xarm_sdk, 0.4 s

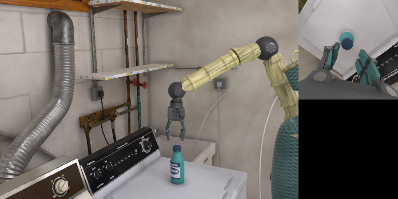R 643 121 239, 5 2 -100, 87 49 5, 56. Camera 32 1423 708, 49 -85 -19, -87 -50 -3
arm.set_servo_cartesian([642.7, 120.7, 238.9, 177.1, 0.6, 119.3])
arm.set_gripper_position(425)

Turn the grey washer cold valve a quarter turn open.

arm.set_servo_cartesian([730.3, 62.6, 276.1, 164.0, 1.5, 108.9])
arm.set_gripper_position(492)
